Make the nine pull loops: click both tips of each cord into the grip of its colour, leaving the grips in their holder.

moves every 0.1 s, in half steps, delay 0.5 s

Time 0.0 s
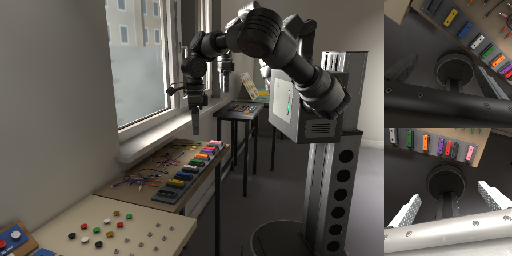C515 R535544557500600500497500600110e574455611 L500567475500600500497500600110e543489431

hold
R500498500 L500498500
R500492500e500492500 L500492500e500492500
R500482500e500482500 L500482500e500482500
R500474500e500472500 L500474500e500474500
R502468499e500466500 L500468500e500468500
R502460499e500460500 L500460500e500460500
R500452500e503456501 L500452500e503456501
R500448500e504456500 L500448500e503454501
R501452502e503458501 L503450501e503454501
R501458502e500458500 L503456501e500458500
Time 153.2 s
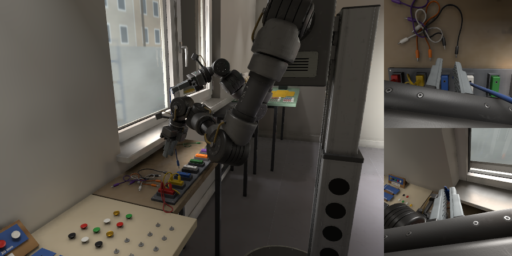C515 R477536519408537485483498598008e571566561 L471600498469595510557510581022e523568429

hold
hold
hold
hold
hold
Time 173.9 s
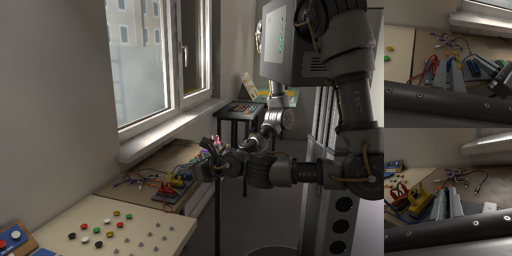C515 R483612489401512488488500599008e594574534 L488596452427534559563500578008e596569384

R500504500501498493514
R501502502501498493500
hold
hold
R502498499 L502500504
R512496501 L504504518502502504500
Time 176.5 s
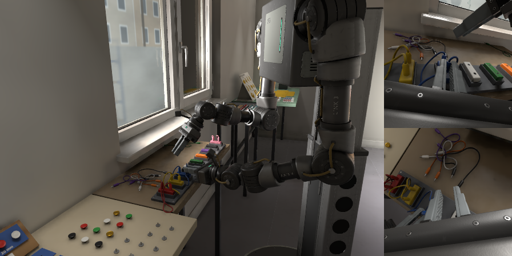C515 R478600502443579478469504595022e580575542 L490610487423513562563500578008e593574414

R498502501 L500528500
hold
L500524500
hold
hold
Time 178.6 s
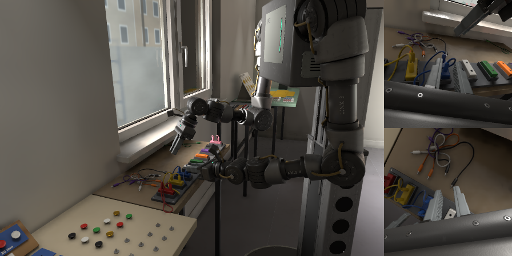C515 R475600506457589485471502596022e566574539 L494604483424525560562500578022e600573410

L473504455489480467500
L473502457487480468500
L474504455488480470500
L475504456490480469500
L475502456490478469500
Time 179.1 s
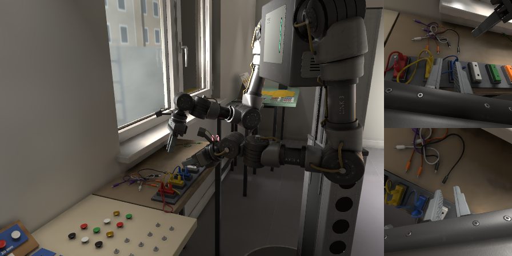C515 R472600510470595491473501596022e559572538 L488600474428553546551494586022e597574415

L476500458492478468500
L477502456492480468500
L477502456492480468500
L477500456489478467500
L479498459490480469500
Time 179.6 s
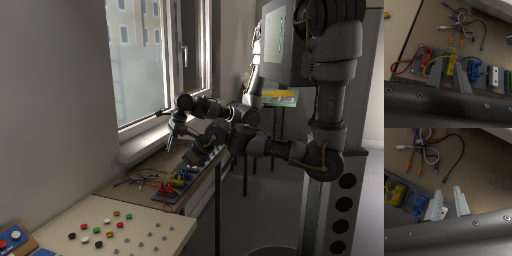C515 R472600510470595491473501596022e559572538 L482600462440575527531491595022e584575420

L482498466493484475500
L489500476496488482500
L494500487498494490500
hold
L500498500500500500500
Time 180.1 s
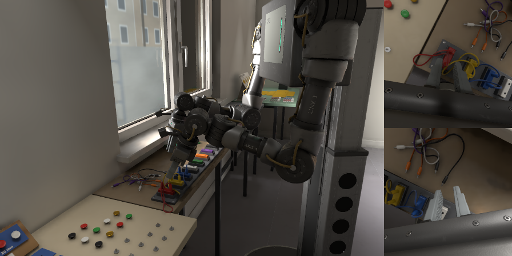C515 R472600510470595491473501596022e559572538 L475600451460591510510493599022e561573413

hold
L500500500
B500500492
B500500477
R501500502 B500500460
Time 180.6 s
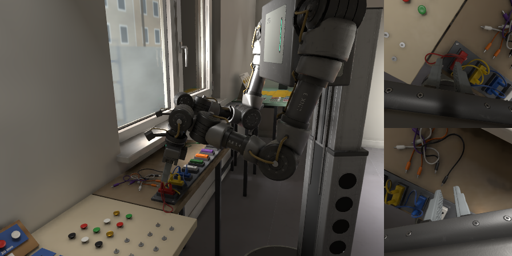C515 R472600510470595491473501596022e559572538 L473600446471595506502495600022e556571413

L500500504 B500500447
R503500505 B500500438
R502500504 B500500432
L501498502 B500500432
B500500435
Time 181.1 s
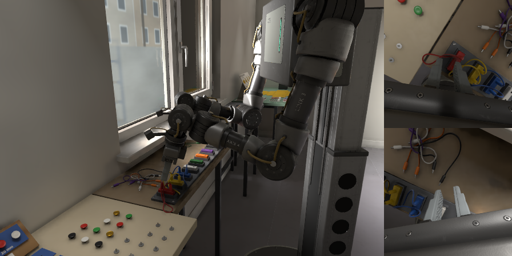C515 R474600515470595492478501598022e562572541 L472600452471595507506494600022e552571416

B500500442
B500500452
R499500498 L501500497 B500500466
L500500496 B500500481
R498498496
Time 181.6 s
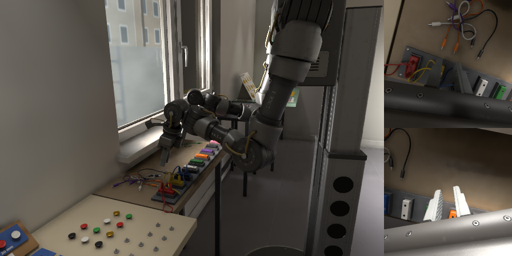C515 R486600546469595500502501600022e579572548 L469600484473595514530495595022e538571430

R498498496 L498500496
hold
hold
hold
L497512504496500495500
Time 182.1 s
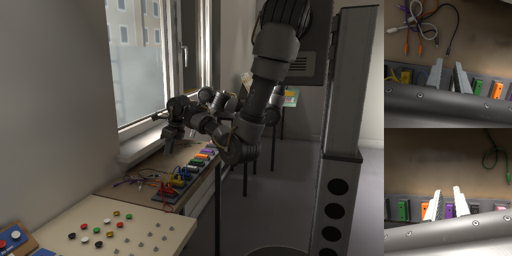C515 R497600560469595504516501599022e587572550 L471600502475595517543495590022e533571437

L494526505492502488500
L488542512485504478500
L487556515480506472500
L486560518479506470500
L487560515480504472500
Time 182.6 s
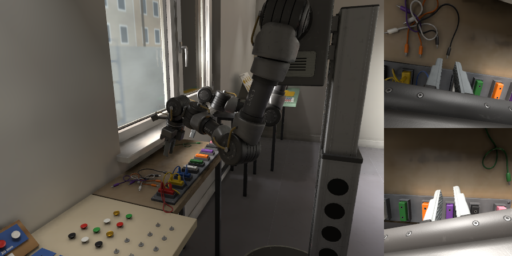C515 R496600560469595504516501599022e587572550 L471600501476595517543495590022e533571438

L490550511485502476500
L494542505489502481500
L498532501492502488500
L502524499494500492500
L502514499
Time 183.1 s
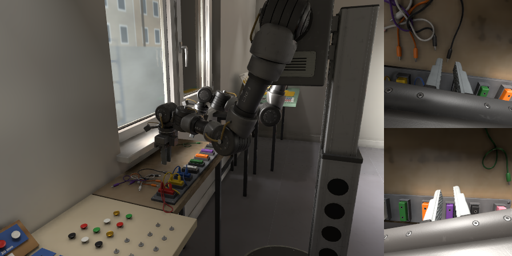C515 R496600560469595504516501599022e587572550 L468614505498600503546499589022e525565454

L500506500
hold
hold
L500500500500500500478
hold
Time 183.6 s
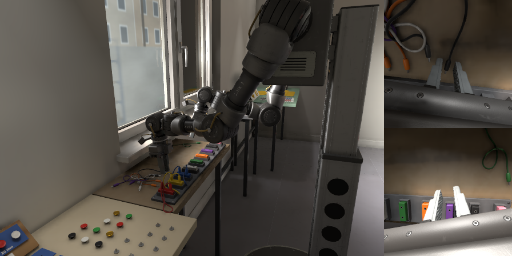C515 R496600560469595504516501599022e587572550 L467623506512599493547500588022e520560462

hold
hold
hold
hold
L500494500501500502500
L500482500503500507500
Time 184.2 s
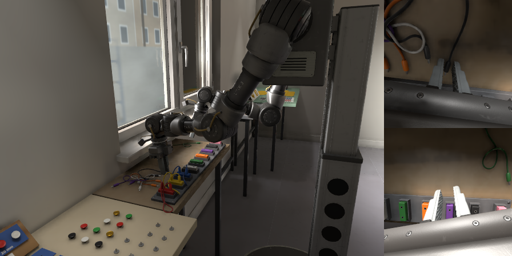C515 R496600560469595504516501599022e587572550 L467624506512599494547500588009e520560462

L495462498509500514500
L490440493513500523500
L484426490515500528500
L481420487519500531500
L478416486522500532500
L476416487522500532500
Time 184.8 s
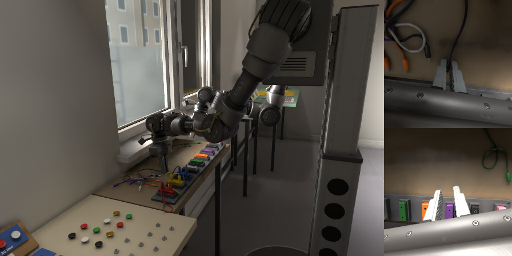C515 R496600560469595504516501599022e587572550 L467621506508600495547500588008e522562459

L476416487523500531500
L476418487522500529500
L478418486520500528500
L482424486515500528500
L486428489513500527500
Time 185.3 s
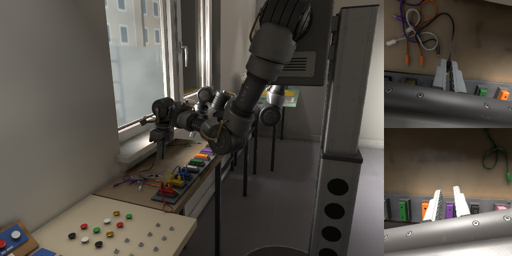C515 R496600560469595504516501599022e587572550 L462600503481598512547498588008e526568445

L488428488512500525500
L490428487513500523500
L490428489513500523500
L491430491512502521500
L493432494512504521500e497498493
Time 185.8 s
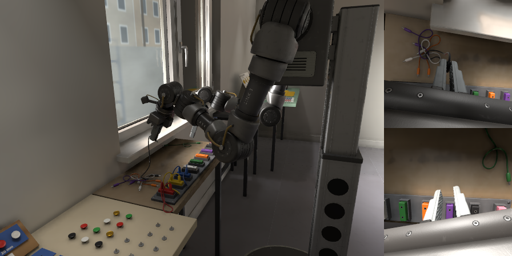C515 R496600560469595504516501599022e587572550 L457579500457586528548495588008e527570435

L498438505511506519500e490496489
L506446517507506519500e470488474
L514452525506508517500e462486471
L516454530506510517500e468488479
L521456535505512515500
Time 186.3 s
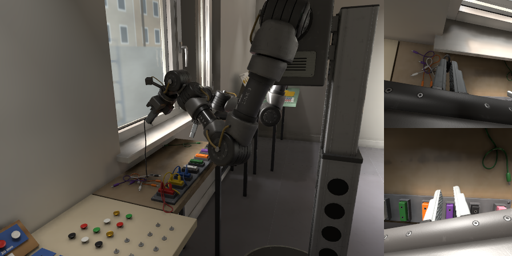C515 R496600560469595504516501599022e587572550 L454560497441571538550495587008e525569430

L521456536507514514500
L525460539509516514500
L529470544508516512500
L533480547507516510500
L537490551505514506500e490496502
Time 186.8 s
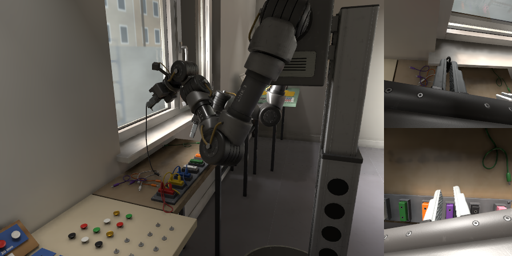C515 R496600560469595504516501599022e587572550 L456546502433558546556499583008e516565424

L541494554505514506500e465484486
L541496556505516506500e458480486
L547498558506516504500e469484499
L547496558506516504500e488494512
L548496559506518504500e538520540
